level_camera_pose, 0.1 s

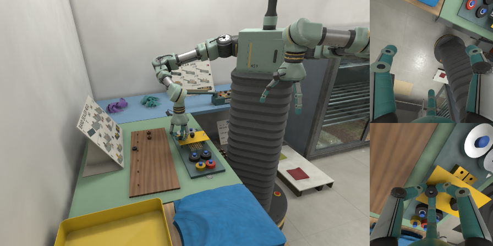R -45 590 980, 0 100 0, 96 0 28, 20, tips 0 -18 146, 16 9 146, -14 10 146. L 365 313 750, 0 100 0, -91 0 41, 142, tips 0 82 147, 71 -41 147, -71 -41 147. Base. Camera 674, -2 46 89, 100 4 0
R489648495500600500596500528020t500500500i500500500m500500500 L591578437500600500409500541142t500500500i500500500m500500500 B500500500

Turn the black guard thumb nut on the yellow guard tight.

R489647495500600500596500530006t500504499i496499498m503497498
